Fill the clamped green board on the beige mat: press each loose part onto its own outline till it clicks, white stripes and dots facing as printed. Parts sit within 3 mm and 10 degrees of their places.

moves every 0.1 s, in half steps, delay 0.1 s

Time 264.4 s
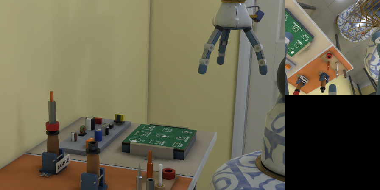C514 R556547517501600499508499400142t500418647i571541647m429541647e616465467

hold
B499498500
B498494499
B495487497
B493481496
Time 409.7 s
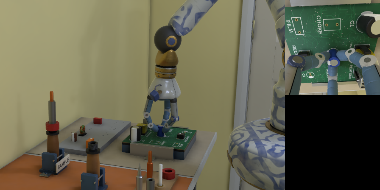C514 R519599558498600502434497575014t500487644i514509645m487508645e578479562

hold
R500502500t500519489i475485483m526485482
Rt500501500i499500500m501500500
R500500500t500499500i501500500m499500500
Rt500499500i501501500m499500500
R500500500t500499499m499500499
R500498500t500498499i501501499m499501499
R500488500
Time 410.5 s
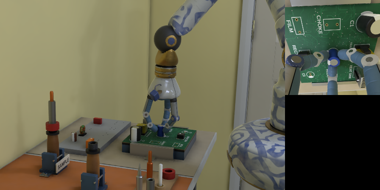C514 R520599558498600502434498575020t500484645i517510646m484509646e578478562

R498476500500502500500
R488458508500512500500
R475446521500524498500i499499500m499501500
R451442538500542498500t500498501i500500501m498501501
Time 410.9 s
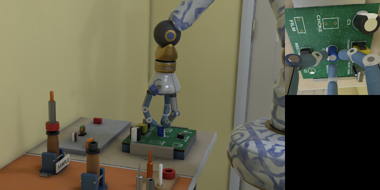C514 R518592559498600502438497579022t500483644i518511645m484510645e580476560

R430444553498562500500t500497502i501500502
R412456567498580500500t500496502m498501501
R401472578498590498500i501500501e437552526
R393498582500596500500e428582543
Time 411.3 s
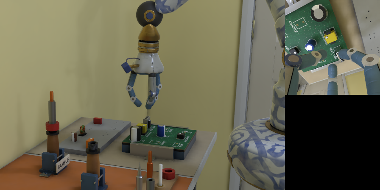C514 R503582570500600501482499598026t500479646i518511647m482511646e571481562

R395524584500598500500i501500500e422606547
R401544580500592500500t500499500e417616535
R411558571502584500500e416610513
R430564557502568502500
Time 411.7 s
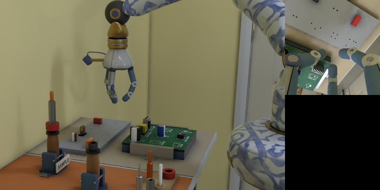C514 R481587587502600498547501588028t500478646i519511647m481511646e553504569

R448562542502550502500
R469550525504528502500
R486534511504512502500
R496518504
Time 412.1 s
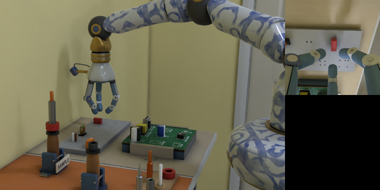C514 R472598594502600498572500570028t500478646i519511647m481511646e545516567

hold
hold
hold
R502512500t500502500i497499500m502499500
